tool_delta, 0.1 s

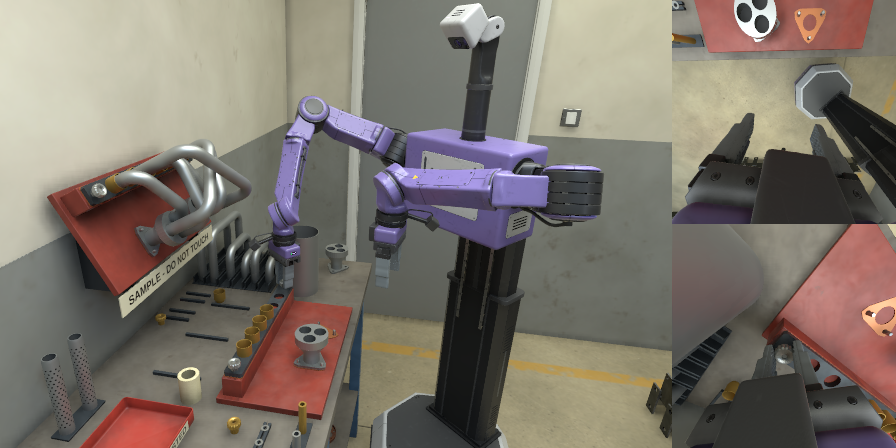R -137 629 1155, -1 100 0, 63 0 -78, 27. L 129 472 913, 0 100 0, 38 0 92, 81. Base. Camera 1523, 1 36 93, 100 -2 0

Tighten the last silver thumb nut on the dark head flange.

R500500500499500525487 L500500500 B500500500
